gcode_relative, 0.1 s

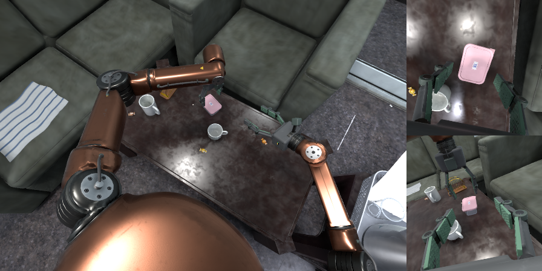R 719 69 640, 25 91 -34, 97 -26 0, 89. L 733 309 546, 0 0 -100, 97 -26 0, 92. Camera 286 33 1367, 29 21 -93, 59 -81 0

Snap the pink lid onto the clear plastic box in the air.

T2 G91 G1 X-11.5 Y-1.1 Z13.9
